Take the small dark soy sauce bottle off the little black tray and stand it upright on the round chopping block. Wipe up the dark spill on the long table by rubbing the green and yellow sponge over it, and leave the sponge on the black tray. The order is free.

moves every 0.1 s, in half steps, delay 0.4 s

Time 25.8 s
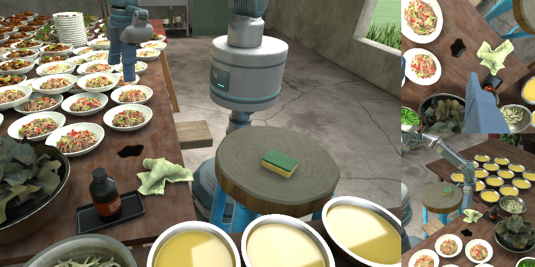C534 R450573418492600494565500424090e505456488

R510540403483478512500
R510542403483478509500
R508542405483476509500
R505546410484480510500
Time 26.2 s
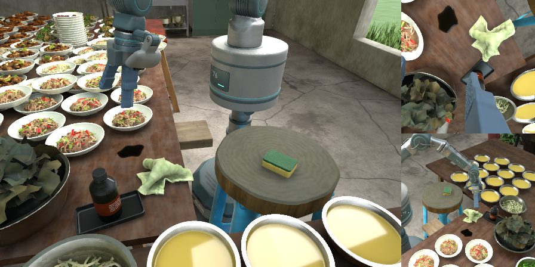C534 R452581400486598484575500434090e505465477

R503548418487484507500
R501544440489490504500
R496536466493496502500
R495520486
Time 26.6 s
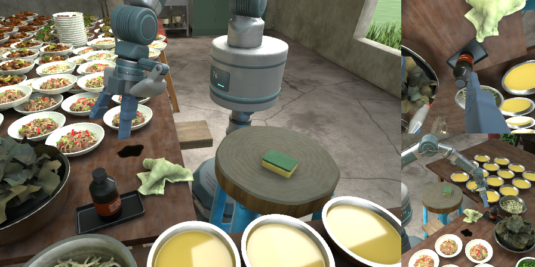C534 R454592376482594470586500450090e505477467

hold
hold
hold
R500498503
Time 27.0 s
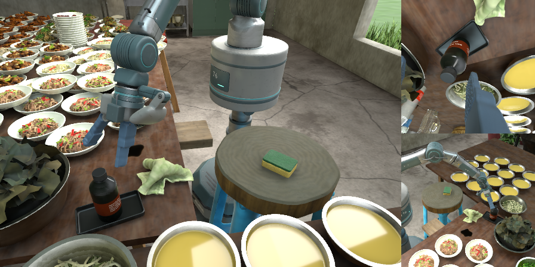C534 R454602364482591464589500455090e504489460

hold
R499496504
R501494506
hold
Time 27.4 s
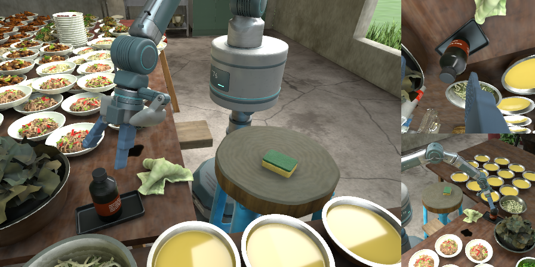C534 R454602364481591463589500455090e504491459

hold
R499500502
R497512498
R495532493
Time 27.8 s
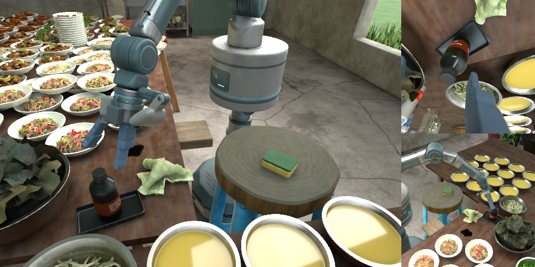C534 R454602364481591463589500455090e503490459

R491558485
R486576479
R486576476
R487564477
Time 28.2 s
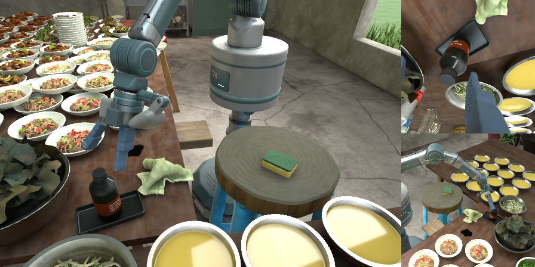C534 R453604363482591463589500455090e503492459

R491544483
R493530489
R498512496
hold
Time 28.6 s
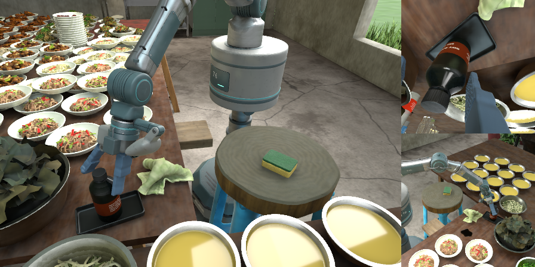C534 R450620358482591464589500455090e501507454

R500496503
hold
hold
hold
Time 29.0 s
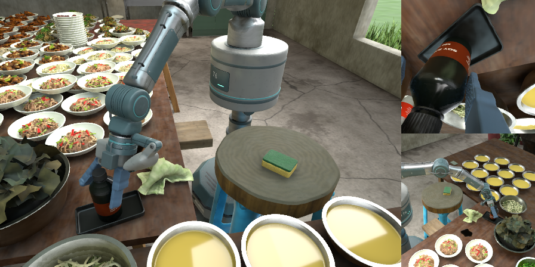C534 R449626356482591464589500455090e500518453

hold
R502494504
hold
R502494504
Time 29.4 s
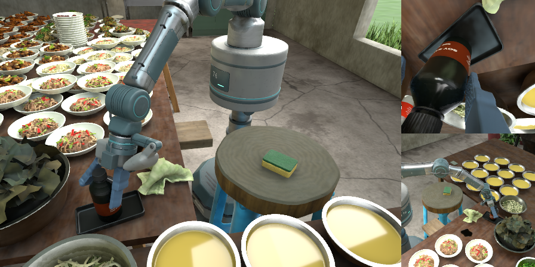C534 R449626356481591463589500455090e500518453

hold
hold
R500496503500500500460
R500496503500500500460
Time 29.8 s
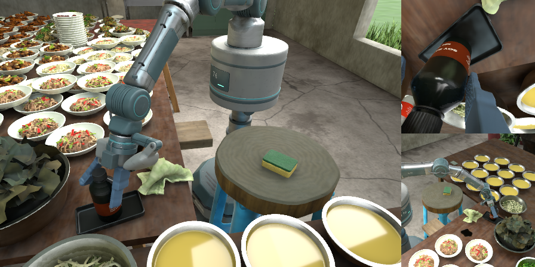C534 R449626356481591463589500455090e500518453

R500496503500500500460
R502496504500500500460
R502498504500500500460
R502498504500500500490
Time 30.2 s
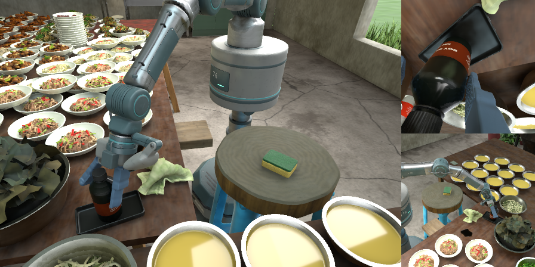C534 R449626356481591463589500455090e500517453

R502488504500500500490
R503472502500500500490
R505446504499500502490
R508420509500502500500
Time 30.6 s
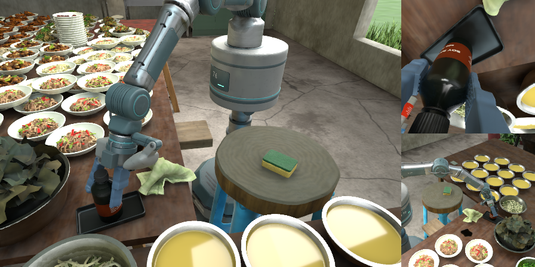C534 R449626356481591464589500455064e500517453

R524408521500506500500
R544410534500514500500
R564426548500520500500
R575446556502524501500
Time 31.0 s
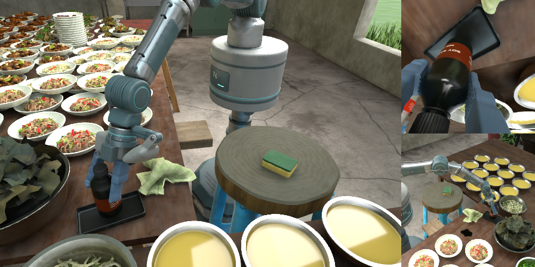C534 R450619356481591463589500455063e500513453

R580464563502524501500
R585478564501526498500
R588486566501526498500
R588492566502526501500
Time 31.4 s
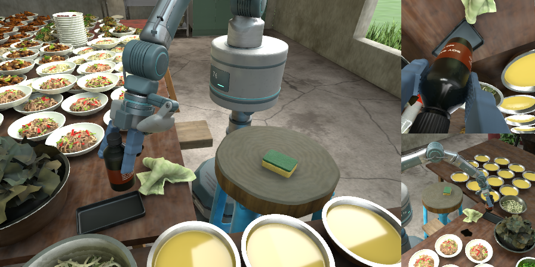C534 R460602364477591465583500445063e507491457

R588496566502526501500
R588498566501526498500
R587498568501526498500
R587498568500526500500
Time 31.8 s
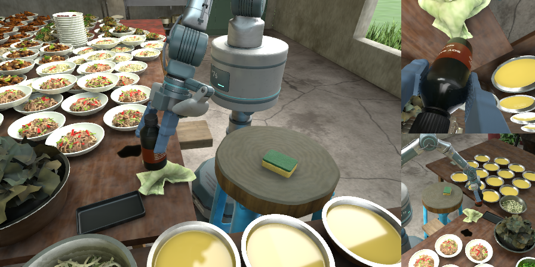C534 R478598377471591470571500430063e518475462

R588498566500526500500
R588498566501526498500
R588498569503526500500
R589498567502526501500
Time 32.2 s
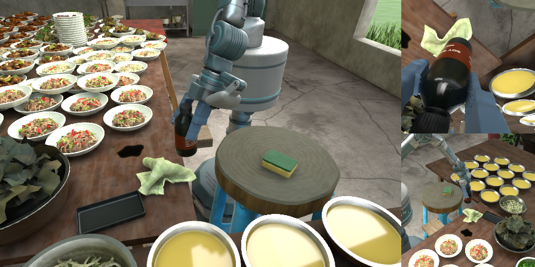C534 R496598391466591476557500418063e530466466

R589500567500526500500
R588498566501526498500
R588500566501526498500
R588502566501526498500
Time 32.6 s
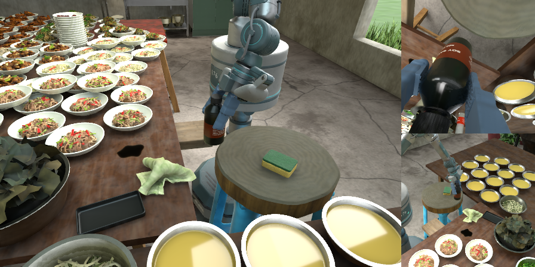C534 R515598405462591483540500408063e541460469

R589508567503526500500
R588516566503526500500
R585528564500524500500
R578542559501520498500
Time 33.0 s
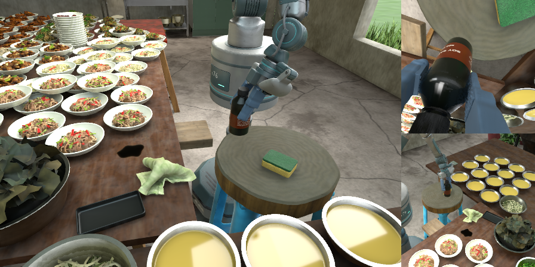C534 R534598418460591490522499402063e553457473

R563554546501516498500
R539562528
R517556514501504498500
R505542507
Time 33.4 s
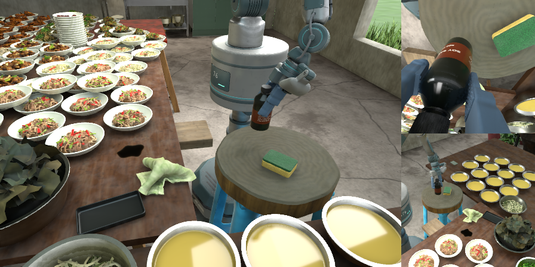C534 R552603432458591498504499400063e566458474

R502524504
hold
hold
hold
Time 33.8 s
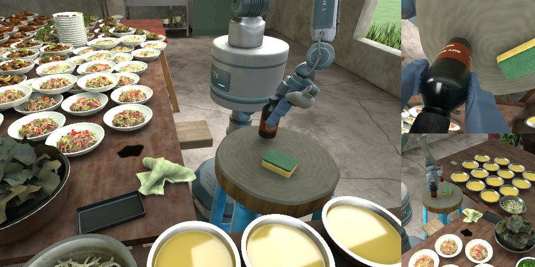C534 R559616437459591501498500400063e574466468

hold
hold
hold
R499498502
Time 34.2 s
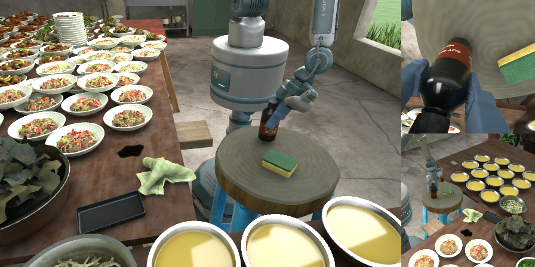C534 R559618437459591501498500400063e575469466

hold
hold
hold
R500498503
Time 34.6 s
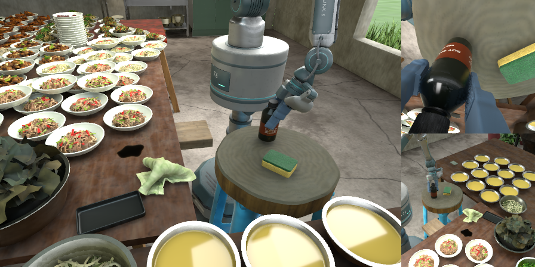C534 R559618437459591501498500400063e575469466

R500504503
R500508503
R502508501
R503508502
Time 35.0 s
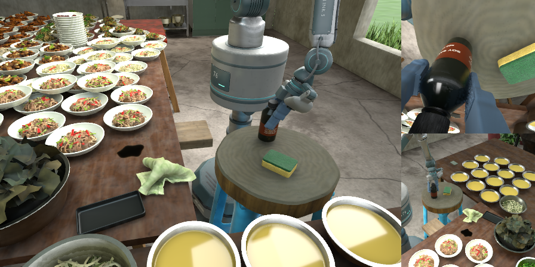C534 R559618437459591501498500400063e575469466

R502508504
R499508504
R500496503
hold
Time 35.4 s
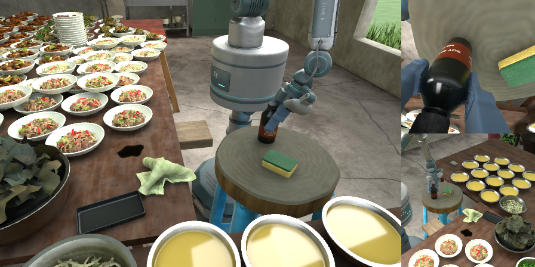C534 R559620437459591501498500400063e575470465

hold
hold
hold
hold
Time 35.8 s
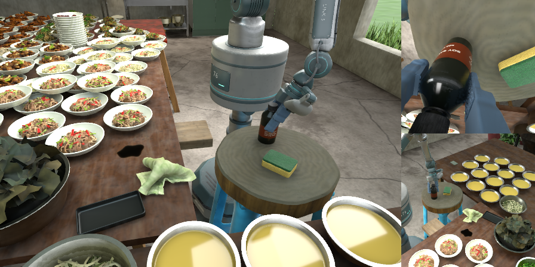C534 R560621437459591501498500400063e576471465

R500498503500500500527
hold
hold
hold
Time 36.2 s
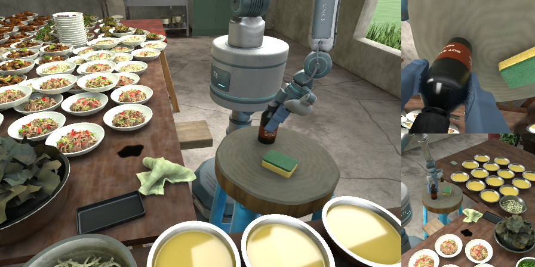C534 R559621437459591501498500400063e575471465

hold
hold
R503494500
R512486494
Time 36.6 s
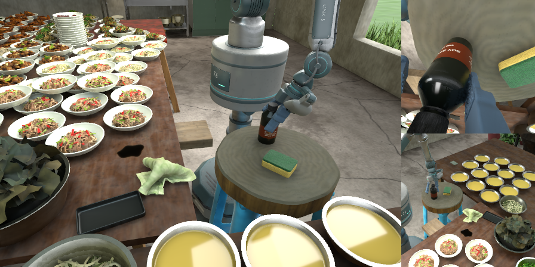C534 R559621437459591501498500400087e575471465

R531480489
R560478491
R574480489500502500500
R564484476499508502500
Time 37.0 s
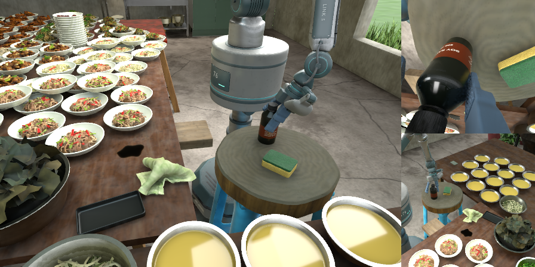C534 R560620436459591501498500400090e575471465

R536492460500516503500
R508498448502526501500
R488500437502534501500
R478502434500538503500
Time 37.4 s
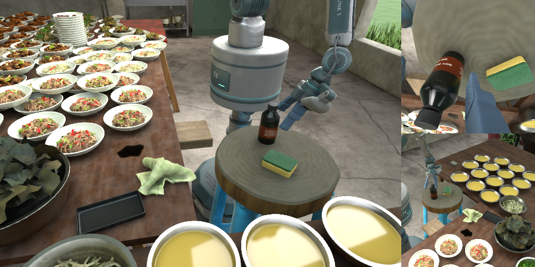C534 R572616433459591501496500400090e581470468

R473504433499538504500
R473504433499536504500
R475504435500536503500
R477504439500536503500
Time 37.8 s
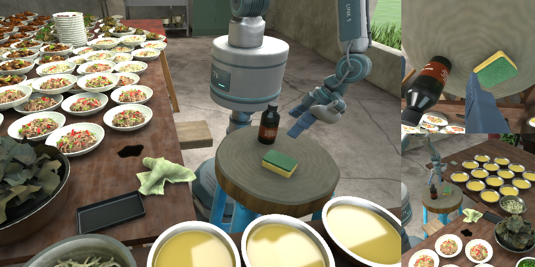C534 R574616421458590511475501403090e581476463

R477504444500530503500
R482502455500518503500
R488500470499510502500
R495498486
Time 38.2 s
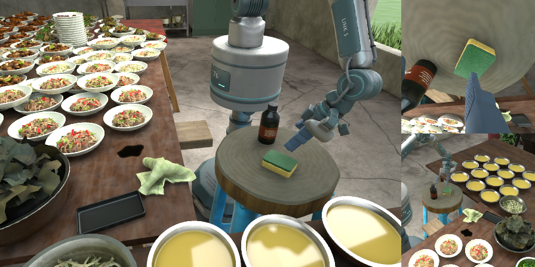C534 R569618408460589522452501412090e575488454

R500498497
hold
R500498503
R496502505
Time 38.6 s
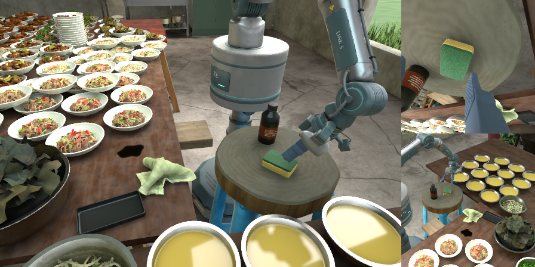C534 R565619397464588530438501421090e571498448

R490516510
R480534515
R474550520
R473554522
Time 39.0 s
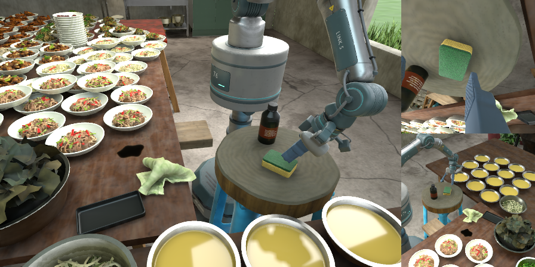C534 R565619397463588529438500421090e571498448

R478544518
R487528513
R497510508
R500500503
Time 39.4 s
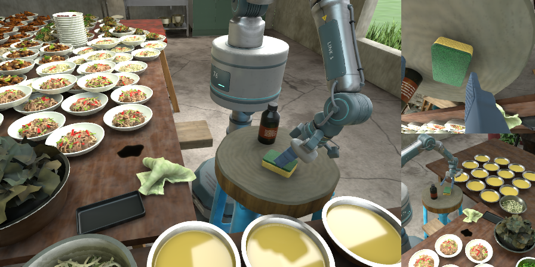C534 R560628400463588529438500421090e569501447

hold
hold
R500498503500500500460
R500496503500500500460
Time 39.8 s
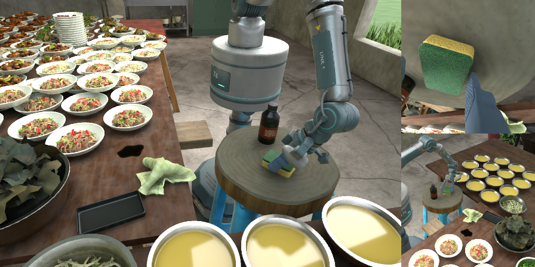C534 R558633402463588529438500421090e568504446

R500496503500500500460
R500496503500500500460
R500498503500500500479
hold
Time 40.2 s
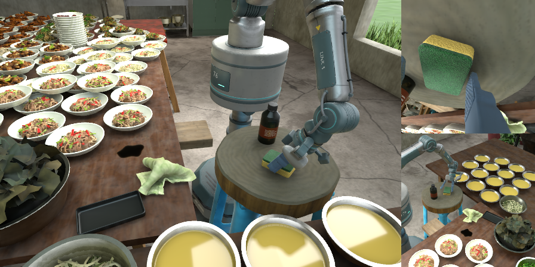C534 R558633402463588529438500421090e568505446

hold
hold
R499492502
R499476502
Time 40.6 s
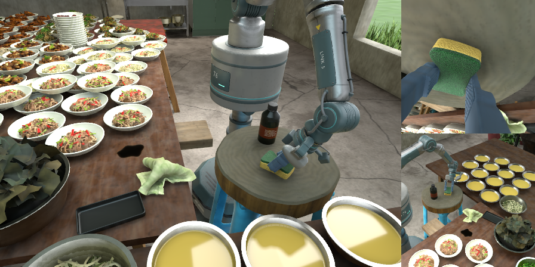C534 R558633402463588529438501421047e568504446

R495456503
R484432508
R462422513499498502500
R434428517
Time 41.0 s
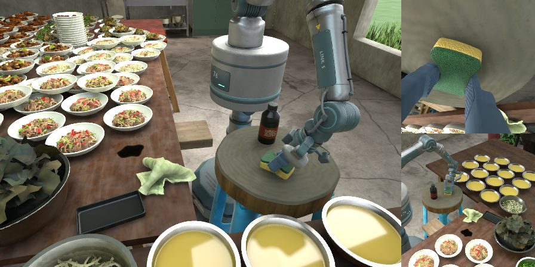C534 R557632402464588529438501421047e568504446

R413446521500496500500
R403464523
R396476526502496501500
R396486526502496501500
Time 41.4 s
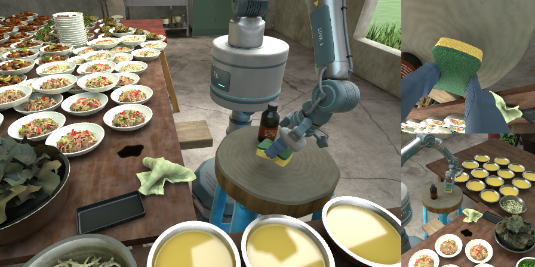C534 R552618403463588528439500421047e565493449

R396490526500496503500
R393494526500496503500
R395496524499496502500
R395496524500496500500
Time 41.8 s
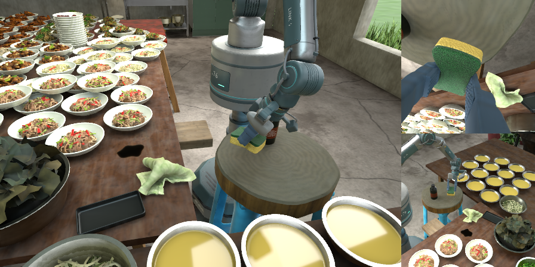C534 R530612408463589527442501419047e553483452

R396496526500496500500
R395498527499496502500
R395496527500494503500
R395496524
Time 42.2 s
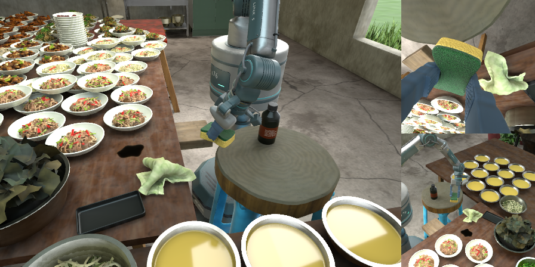C534 R507611412462589526444500417047e540479455

R395498524499496502500
R396500526499496502500
R396504526499496502500
R398512524499496502500
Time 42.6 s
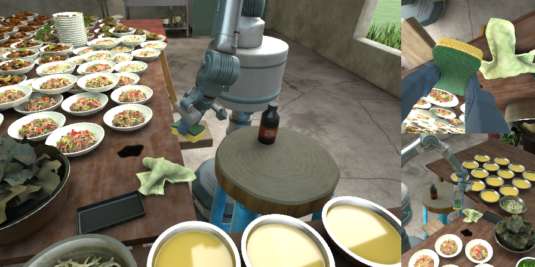C534 R487611417461589525446500416047e526478458

R399524525502496501500
R404540522502494501500
R418558520
R439574516499496502500
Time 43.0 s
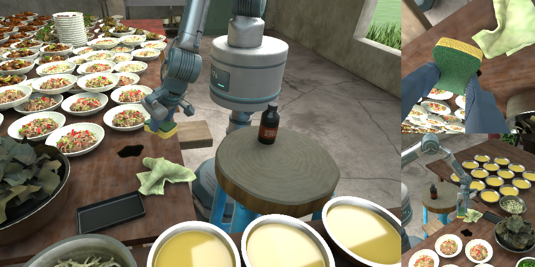C534 R461613422460589524449500414047e513479461

R463578509
R484568505
R498552503
R502536501
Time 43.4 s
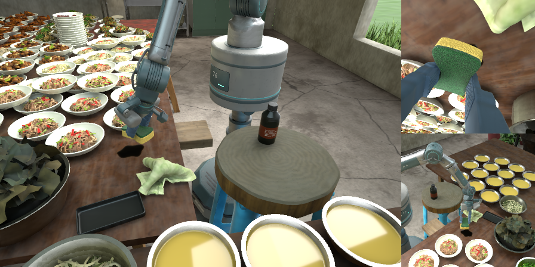C534 R442623427460588523452501413047e500488462

R503524502
hold
R502504501
hold
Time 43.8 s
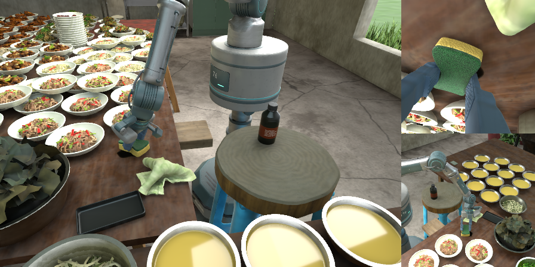C534 R438637428459588523452501412047e495501460

hold
R507500521
R509500537
R500500543
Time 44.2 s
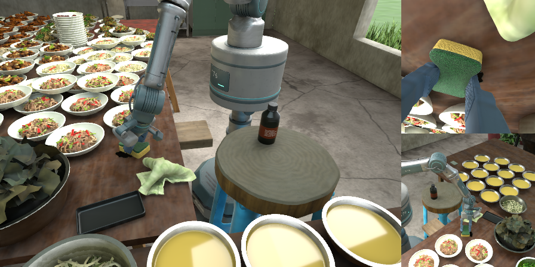C534 R438639427459588523452501412047e494503459

R484500536
R467500513
R459500488
R458500462
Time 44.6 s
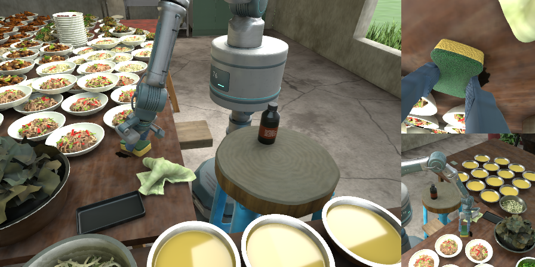C534 R439639431459588522453500412047e494501460

R465500447
R482500442
R501500450
R520498468
